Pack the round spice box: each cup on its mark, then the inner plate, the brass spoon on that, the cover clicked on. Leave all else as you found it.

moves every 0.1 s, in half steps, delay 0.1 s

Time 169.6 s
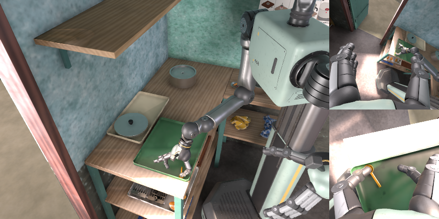C540 R504743426467590473417487555059t500461636i523600631m500538638r477602630e595685496 L559619329428563529515473595126t500576645i523426647m500426647r477426647e678600333

R494502511
R489502516t500499501
R487502521
R485502524
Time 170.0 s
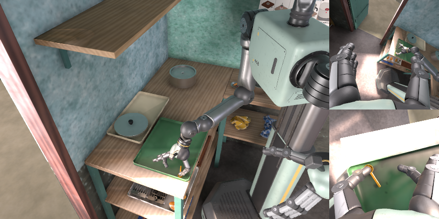C540 R502743428467590472417487555060t500460637i523600631m500538638r477602630e595685496 L559619329428563529515473595126t500576645i523426647m500426647r477426647e678600333

R485502524t500500501
R483502525
R481502526
R481502526
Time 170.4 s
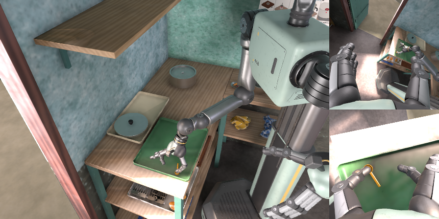C540 R498743432467590472417487555061t500460637i523600631m500538638r477602630e595685496 L559619329428563529515473595126t500576645i523426647m500426647r477426647e678600333

R482502528
R483502525t500501500
R485502524
R488502518
